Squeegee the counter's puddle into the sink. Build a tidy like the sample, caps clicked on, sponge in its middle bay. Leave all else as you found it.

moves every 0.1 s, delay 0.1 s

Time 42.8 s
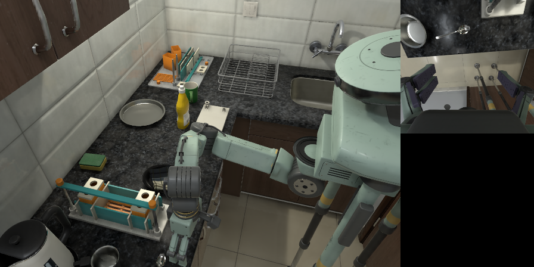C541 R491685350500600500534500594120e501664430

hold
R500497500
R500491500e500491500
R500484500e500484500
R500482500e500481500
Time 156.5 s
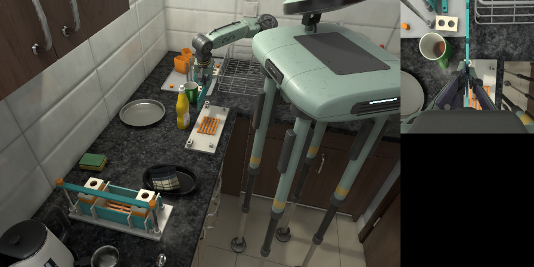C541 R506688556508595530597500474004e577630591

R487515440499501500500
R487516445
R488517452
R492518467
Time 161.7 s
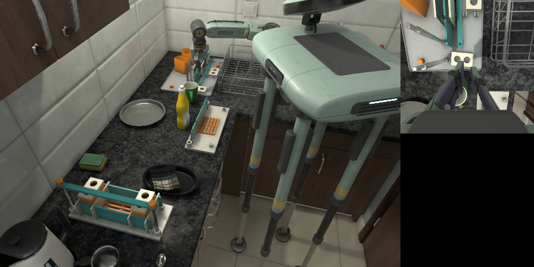C541 R501691607506597522597500475014e587644598

R501510563499500501500e500510503
R501510564e495511503
R501510564499500501500e490511503
R501511564e487511502
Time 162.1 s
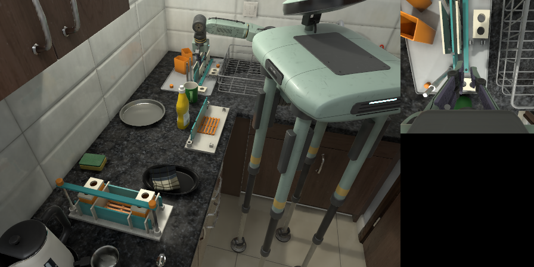C541 R502694629505598520597500475014e587647599

R501510563500499501500e480511502
R501510562500499500500e473509500
R500510558499499500500e468509497
R499508552e463508495
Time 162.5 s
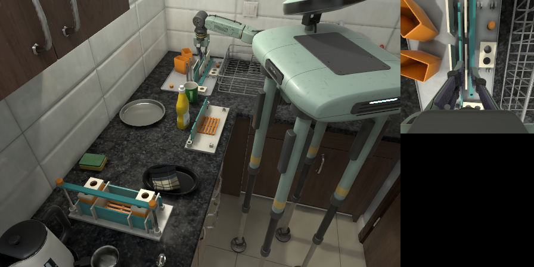C541 R503699658505598517597499475014e575653599

R499506539e468506494
R499504528501500501500
R498502515
hold
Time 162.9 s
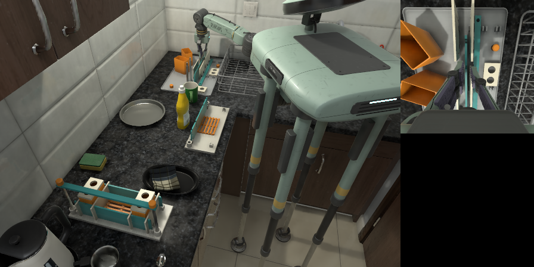C541 R504701670504599516597500476014e565655597

hold
hold
hold
R500500500
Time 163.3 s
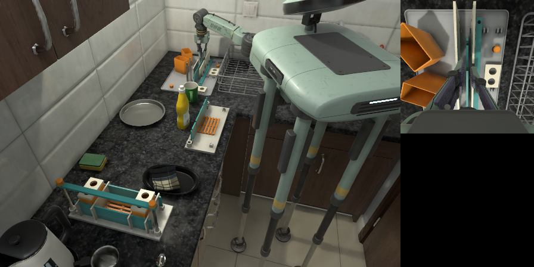C541 R503701670504599517597500476014e564655597

R500501500
R500503500
R500506500
R500507500
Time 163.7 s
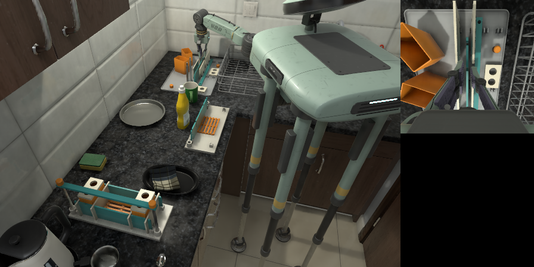C541 R503702670504598517597500476014e564655597

R500506501
R500506501
R500506500
R500506500
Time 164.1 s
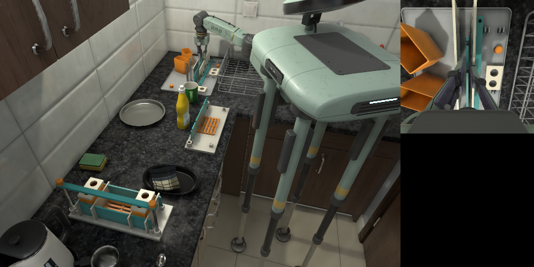C541 R503704670504598517597500476014e564656597

R500506500
R500506500
R500506500
R500506500
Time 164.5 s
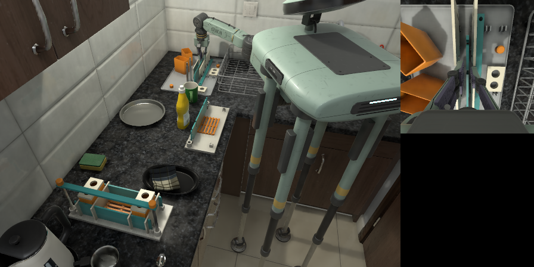C541 R503707670504598517597500476014e565658597

R500506500
R500506500
R500505500
R500503500
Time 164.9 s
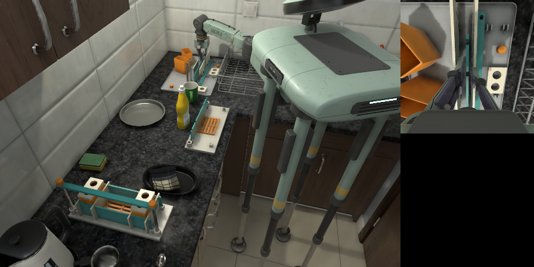C541 R503709670504598517597500476014e566659598

R500501500
hold
hold
R501500500500500500486
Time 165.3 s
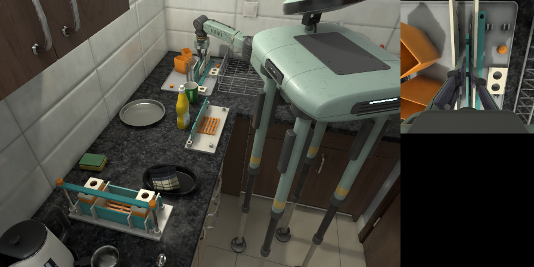C541 R503710670504598517597500476014e566660598

hold
hold
hold
hold
